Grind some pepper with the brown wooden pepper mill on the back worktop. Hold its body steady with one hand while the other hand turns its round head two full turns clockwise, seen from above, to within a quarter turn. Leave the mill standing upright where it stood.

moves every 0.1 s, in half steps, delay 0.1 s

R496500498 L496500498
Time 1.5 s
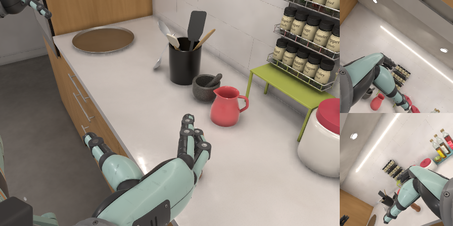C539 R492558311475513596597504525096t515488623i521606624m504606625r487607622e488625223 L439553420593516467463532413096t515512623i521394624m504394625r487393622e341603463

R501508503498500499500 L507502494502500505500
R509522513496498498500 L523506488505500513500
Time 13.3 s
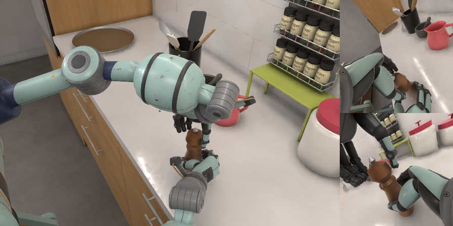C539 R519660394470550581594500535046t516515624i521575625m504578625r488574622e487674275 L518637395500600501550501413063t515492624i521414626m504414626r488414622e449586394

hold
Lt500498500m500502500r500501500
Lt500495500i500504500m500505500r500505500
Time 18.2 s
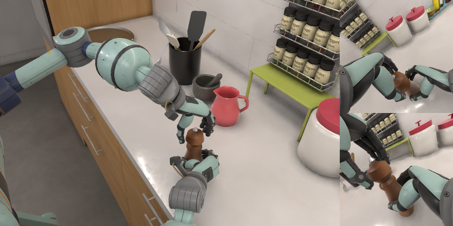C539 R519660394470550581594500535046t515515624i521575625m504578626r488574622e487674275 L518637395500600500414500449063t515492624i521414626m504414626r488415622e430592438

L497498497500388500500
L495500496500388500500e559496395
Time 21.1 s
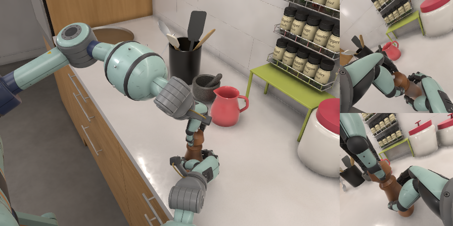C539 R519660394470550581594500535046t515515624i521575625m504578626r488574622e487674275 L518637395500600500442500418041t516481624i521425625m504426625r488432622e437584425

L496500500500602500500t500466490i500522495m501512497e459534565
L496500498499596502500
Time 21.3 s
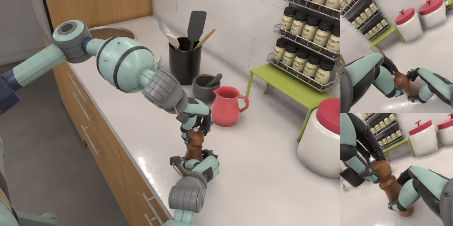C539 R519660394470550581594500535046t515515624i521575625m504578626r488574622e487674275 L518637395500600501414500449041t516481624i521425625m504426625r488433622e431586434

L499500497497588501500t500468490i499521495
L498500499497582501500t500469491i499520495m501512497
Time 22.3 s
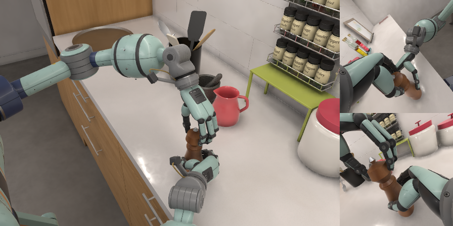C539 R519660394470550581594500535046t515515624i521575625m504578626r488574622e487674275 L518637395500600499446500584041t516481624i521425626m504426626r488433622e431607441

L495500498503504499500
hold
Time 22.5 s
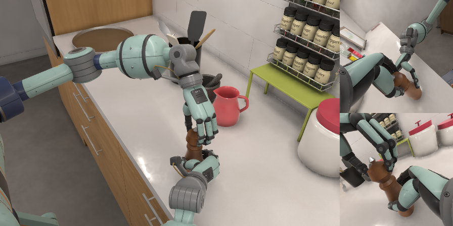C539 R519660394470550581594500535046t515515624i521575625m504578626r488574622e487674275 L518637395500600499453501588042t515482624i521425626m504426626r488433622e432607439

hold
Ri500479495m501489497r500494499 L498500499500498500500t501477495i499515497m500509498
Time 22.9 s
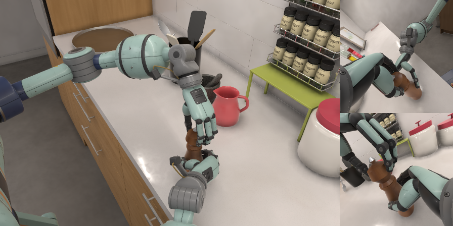C539 R519660394470550581594500535046t515515624i521575626m504578626r488574622e487674275 L518637395500600500453500588042t515482624i521425626m504425626r488433622e432607439

L496500498502486501500r500499500
L498500499500460500500i500499500m500499500r500498500
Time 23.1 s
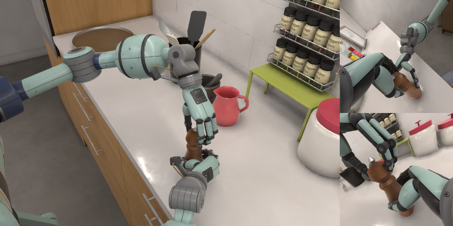C539 R519660394470550581594500535046t515515624i522575626m504578626r487574622e487674275 L518637395500600500451500587044t515483625i521424626m504425626r488433622e432607440

L498500499500432500500t501500500i500499500m500499500
L496498498501422498500t501502500i500497500m500497500r500496500
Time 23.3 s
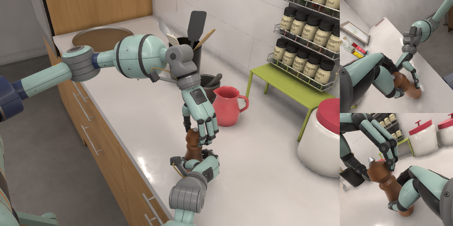C539 R519660394469550581594500535046t515515624i522575626m504578626r487574622e487674275 L518637395500600500440500580046t514484625i521423626m504424626r488432622e430607441

L495496498501422498500t501506500i500494500m500493500r500492500e488468508
L495496496500422500500t501509500i499490500m500492500r500486500
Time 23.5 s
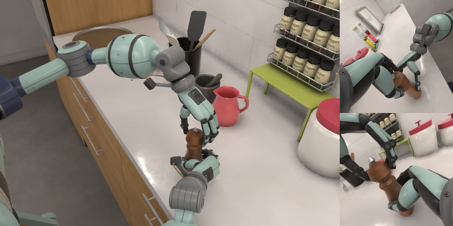C539 R519660394469550581594500535046t515515624i522575626m504578626r487574622e487674275 L518637395500600501420499560048t515485625i521421626m504423626r488430622e426604445

L497496497498422499500t500507500i500493500m500493500r500487500e507480490
L497498497498420499500i500497500r500490500
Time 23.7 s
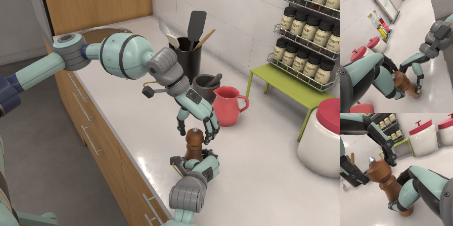C539 R519660394470550581594500535046t515515624i522575626m504578626r487574622e487674275 L518637395500600501406499535057t515489625i521416626m504418626r488424622e424599445

L497500497500418500500t499500500i500501500
L499498497500410500500
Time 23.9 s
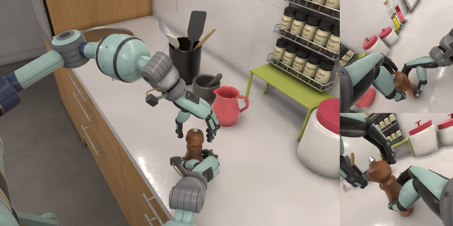C539 R519660394470550581594500535046t515515624i522575626m504578626r487574622e487674275 L518637395500600500400500506064t515493625i521413626m504414626r488416622e425597444

L497498497500404500500t500499500
L497498497500398500500e555482428
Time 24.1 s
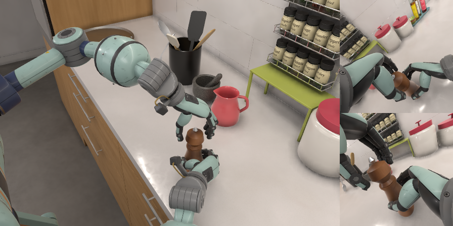C539 R519660394470550581594500535046t515515624i522575626m504578626r487574622e487674275 L518637395500600500404500473063t515492625i521414626m504414626r488414622e428593440

L499500497500392500500
L499500497500388500500
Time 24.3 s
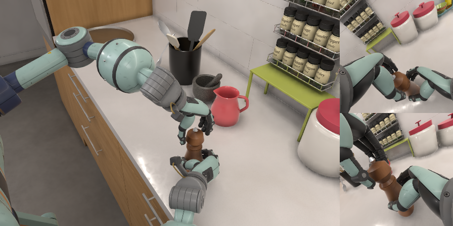C539 R519660394470550581594500535046t515515624i522575626m504578626r487574622e487674275 L518637395500600500420500440063t515492625i521414626m504414626r488414622e433590434

L495500496500388500500e561498394
L495500496502392501500e552498390
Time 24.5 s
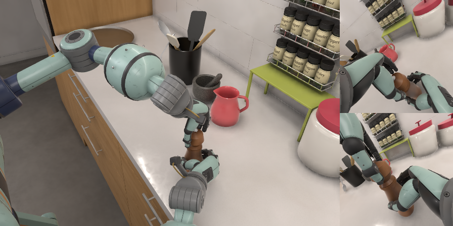C539 R519660394470550581594500535046t515515624i522575626m504578626r487574622e487674275 L518637395500600500451500413063t515492625i521414626m504414626r488414622e439590424

L495496498502398501500
L493500497500410500500e540518397
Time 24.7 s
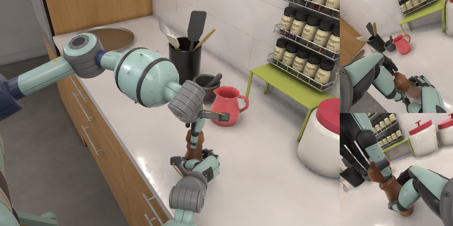C539 R519660394470550581594500535046t515515624i522575626m504578626r487574622e487674275 L518637395500600500490500401063t515492625i521414626m504414626r488414622e444588414

L490506498500424500500e527504398
L491498500501440498500e521502406
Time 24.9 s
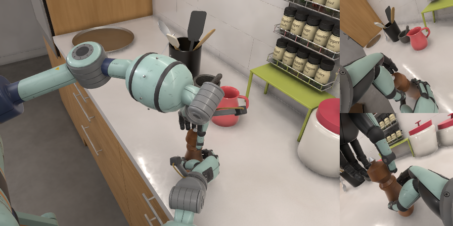C539 R519660394470550581594500535046t515515624i522575626m504578626r487574622e487674275 L518637395499600500524500403063t515492625i521414626m504414626r488414622e448589405

Rt501537489 L492494499501470498500e515512439
hold
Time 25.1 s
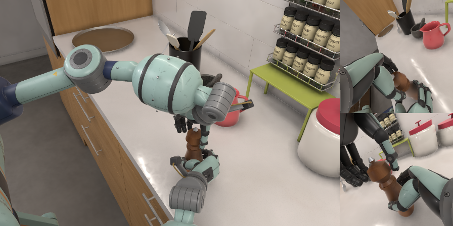C539 R519660394470550581594500535046t515515624i522575626m504578626r487574622e487674275 L518638395499600500547500412063t515492625i521414626m504414626r488414622e449587396

hold
hold
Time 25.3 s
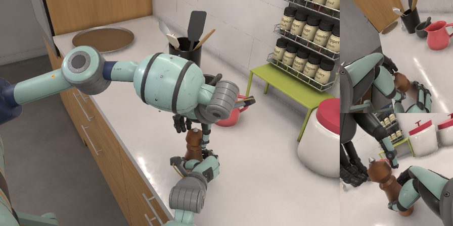C539 R519660394470550581594500535046t515515624i522575626m504578626r487574622e487674275 L518637395500600500550500413063t515492625i521414626m504414626r488414622e449586394

hold
Lm500501500r500501500
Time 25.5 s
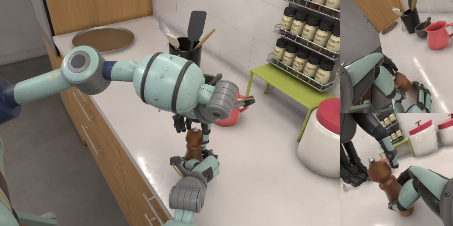C539 R519660394470550581594500535046t515515624i522575626m504578625r487574622e487674275 L518637395500600500550500413063t515492625i521414626m504414626r488414622e449586394

L492502499500502500500t500496500i500503500m500505500r500504500
Lt500492500i500507500m500508500r500508500
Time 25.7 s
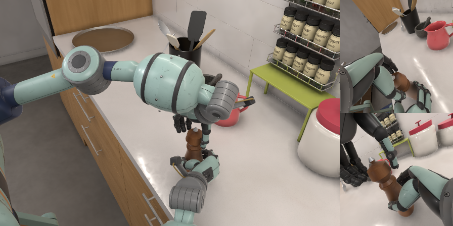C539 R519660394470550581594500535046t515515624i522575626m504578625r487574622e487674275 L518637395500600500550501413063t515492625i521414626m504414626r488414622e449586394

Lt500489500i500510500m500511500r500510500
Lt500489500i500511500m500511500r500511500
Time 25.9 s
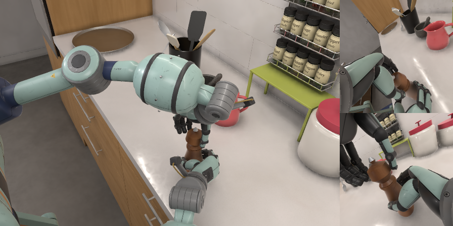C539 R519660394470550581594500535046t515515624i522575626m504578625r487574622e487674275 L518637395500600500549501413053t515487625i521418626m504420626r488419622e449586394

L492500499500502500500t500499500i500505500m500506500r500505500
Li500501499m500501499r500506500
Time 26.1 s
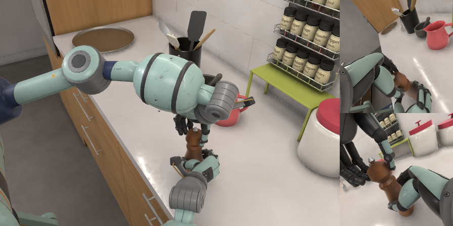C539 R519660394470550581594500535046t515515624i522575626m504578625r487574622e487674275 L518637395500600500549501413045t515484625i521424626m504425626r488426622e449586394

L494500499500506500500t501486497i500507498m500504498
L494500499498528499500t502471493i500514497m500507497e504516520
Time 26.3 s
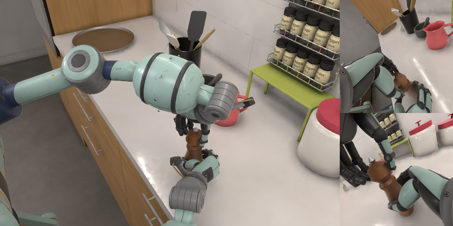C539 R519660394470550581594500535046t515515624i522575626m504578625r487574622e487674275 L518637395500600501548501412046t515486625i521424625m504425626r488428622e449586395

L496500498498554499500t503463489i499519496m501510497e497516551
L496500500500572500500t501466490i499520496m501511497e490524570
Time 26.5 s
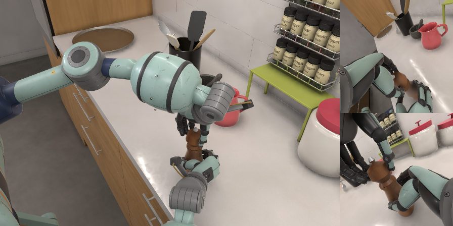C539 R519660394470550581594500535046t516515624i522575626m504578625r487574622e487674275 L518637395500600500535500406042t517482624i521424625m503426625r488430622e448585398

L496498500500588500500t501465490i499522495m501513497r500502500
L497498501500598500500
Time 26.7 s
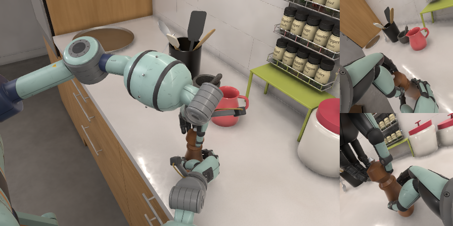C539 R519660394470550581594500535046t516515624i522575626m504578625r487574622e487674275 L518637395500600500507500400042t517481624i521424625m504426625r488430622e446586406

L498498499500606500500t501465489
L496500498499608502500
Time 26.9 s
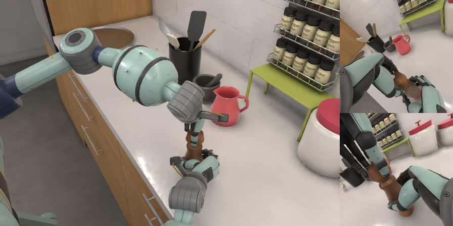C539 R519660394470550581594500535046t516515624i522575626m504578625r487574622e487674275 L518637395500600501469501405041t517482624i521425625m503426626r488432622e442584416

L496500498499610502500t500466489i500521495
L496500498497610501500e453528580
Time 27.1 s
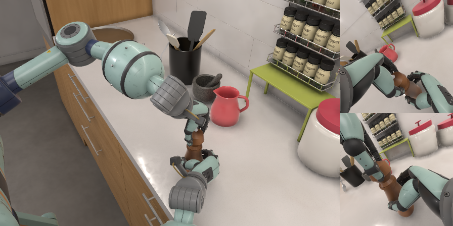C539 R519660394470550581594500535046t516515624i522575626m504578625r487574622e487674275 L518637395500600501434500425041t517482624i521425625m503426626r488432622e437584425

L496500498497602501500
L496500498498596499500t500467490i499520495m501512496
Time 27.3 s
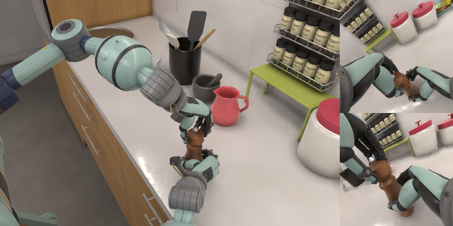C539 R519660394470550581594500535046t516515624i522575626m504578625r487574622e487674275 L518637395500600501409500458041t516482624i522425625m504426626r488432622e431586434

L499500497498588499500t500468490
L498500499497580501500t500469491
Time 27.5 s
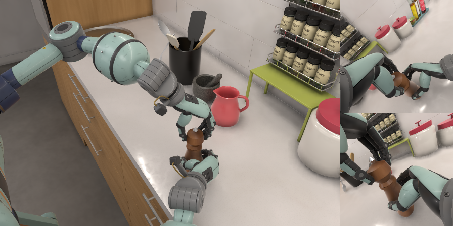C539 R519660394470550581594500535046t516515624i522575626m504578625r487574622e487674275 L518637395500600501400500491041t516482624i521425625m504426626r488432622e426589441

L498500499499576502500t500470492i499519496m501511497
L496498498499578502500
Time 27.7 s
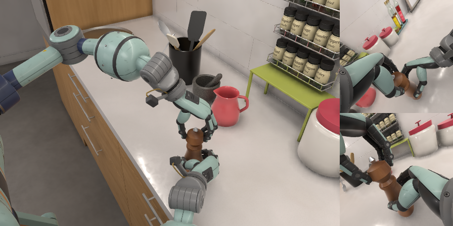C539 R519660394470550581594500535046t516515624i522575626m504578625r487574622e487674275 L518637395500600500402500520041t516482624i521425625m504426626r488432622e424594444

L496498498499578502500
L497498497500578500500e535558476
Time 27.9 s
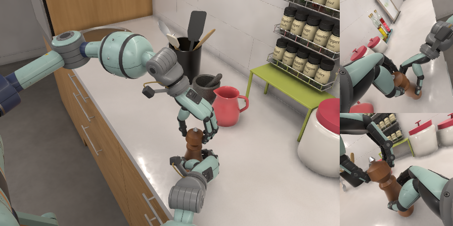C539 R519660394470550581594500535046t516515624i522575626m504578625r487574622e487674275 L518637395500600500412500547042t516482624i521425625m504426626r488432622e424598445

L497498497500580500500
L496498498500580500500t499471492i499518496
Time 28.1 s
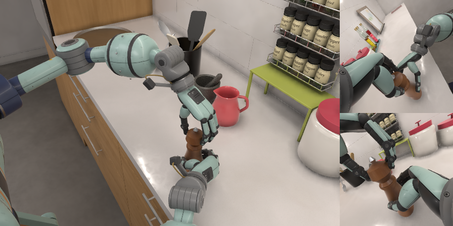C539 R519660394470550581594500535046t516515624i522575626m504578625r487574622e487674275 L518637395500600500429500570042t516482624i521425626m504426626r488432622e427603444

L495498498500552500500
L495498496501522498500
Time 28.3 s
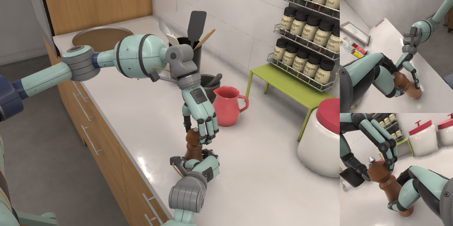C539 R519660394470550581594500535046t516515624i522575626m504578625r487574622e487674275 L518637395500600499450500587042t516482624i521425625m504426626r488432622e431607441

hold
hold
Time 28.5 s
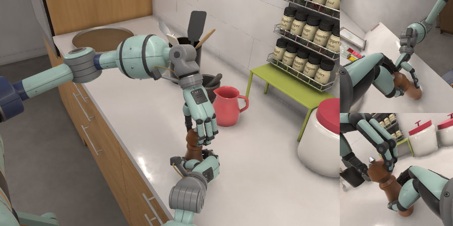C539 R519660394470550581594500535046t516515624i522575626m504578625r487574622e487674275 L518637395500600500454501589042t515482624i521425625m504426626r488432622e432607439

Rt500530493i498483496m501491498r501495499 L496498498502498501500t500476494i500515497m501509497
Rt500512498i499493499m500497499r500498500 Lt500491498i500506499m500504499
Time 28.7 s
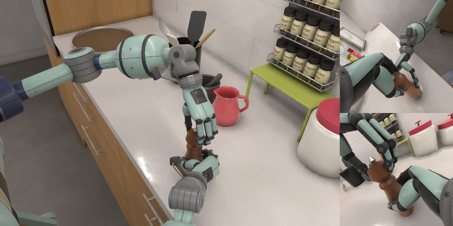C539 R519660394470550581594500535046t516515624i522575626m504578625r487574622e487674275 L518637395500600500454500589042t515482624i521425625m504426626r488432622e432608439

Rt500499500i501500500m500501500r500501500 L496498498500496500500t500501500i500499500m500499500
Ri501501500 L496496498500496500500r500499500
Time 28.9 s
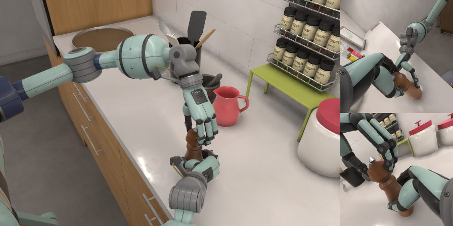C539 R519660394470550581594500535047t516514624i521575626m504578625r487574622e487674275 L518637395500600500453500588043t515483624i521424626m504425626r488432622e432607439

Rm500501500r500501500 L496488500500492500500m500499500r500498500
Rt499500500i500501500m500501500r500501500 L496478498500488500500t500499500i500499500m500499500
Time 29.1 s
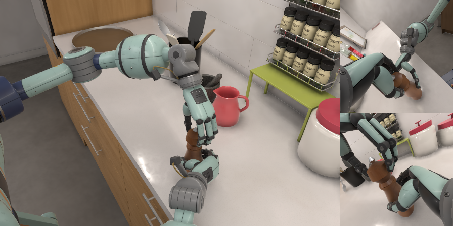C539 R519660394470550581594500535050t516512624i522576626m504579625r487575622e487674275 L518637395500600500451500587046t515484624i521423626m504424626r488431622e432607439

Rt500499500i500503500m500503500r500503500 L496466498500482500500t500502500i500497500m500497500r500497500
R497496497t499495500i499507500m500506500r500508500 L495458498501476498500t500506500i500494500m500494500r500492500
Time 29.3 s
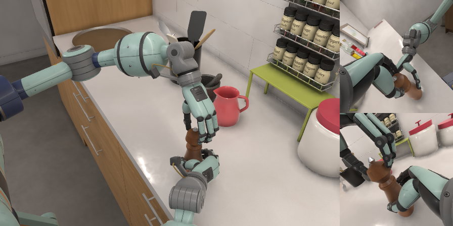C539 R519660394470550581594500535051t516512624i522577626m504580625r487576622e487674275 L518634395500600500447500585045t515484624i521423626m504424626r488430622e431606440

R501490487t499493500i499509500m500509500r500510500 L490452498501470498500t500508500i500491500m500492500r500488500
R505482474t499492500i499510500m500510500r500512500 L488446497500466500500t500509500i500490500m500491500r500484500
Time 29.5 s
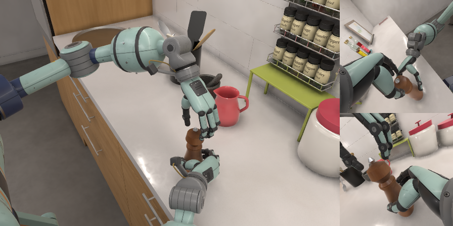C539 R519659394469550581594500535057t516510624i522581626m504583625r487580622e487674275 L518630395500600500439500579052t515487624i521419626m504420626r488426622e430604441

R513472457t500492500i500510500m500511500r500511500 L486444498500466500500t500509500i500489500m500490499r500486500
R517464444t500491500i500510500m500511500r500511500 L482446496500466500500t500510500i500489500m500489499r500487499e492464499
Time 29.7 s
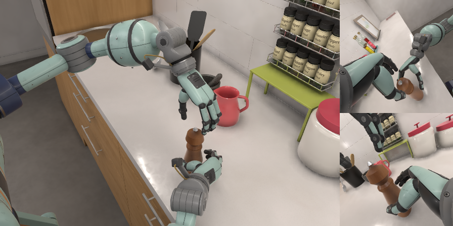C539 R520657390470550581594500535069t515505625i521587626m504590626r487588622e487673272 L517623395500600500429500570064t515492624i521413626m504415626r488416622e428600442

R519458438t500490500i500510500m500511500r500511500 L476450496500466500500t500508500r500491499e486464502
R518456440t500493500m500506500 L471452496500466500500i500497500e486468502
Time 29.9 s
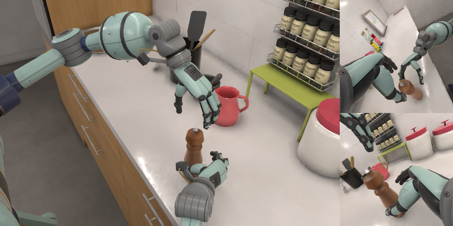C539 R523653384470550581594500535081t515499625i521594626m504597626r487594622e489670267 L515618395500600500420500560077t515498625i521406626m504408625r488408622e426595443

R518452442m500502500 L469458497500470500500e488472501
R519454445m500498500 L469466497500472500500i500501500
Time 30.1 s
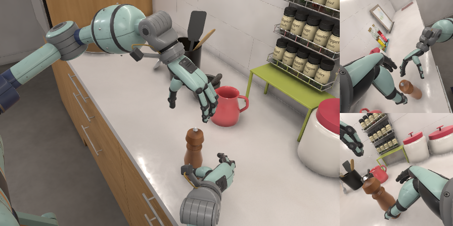C539 R525648378470550581594500535091t515494625i521599626m504601626r487600622e490667262 L512613394500600500413500550082t515501624i521404626m504405625r487405621e423590444

R514460454e513476486 L471474496500478500500
R509468465 L477484496500484500500
